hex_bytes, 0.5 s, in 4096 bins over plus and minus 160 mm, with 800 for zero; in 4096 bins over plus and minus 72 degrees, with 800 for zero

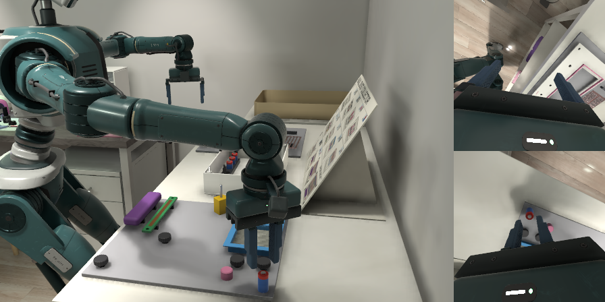R 52 392 612, 0 100 1, -93 0 -38, 29. L -159 329 1576, 0 100 -1, 100 0 10, 110. Base. Camera 462, -1 32 95, 100 2 0

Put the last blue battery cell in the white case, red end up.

81580D874800800800BB7800800800800800800000800800800
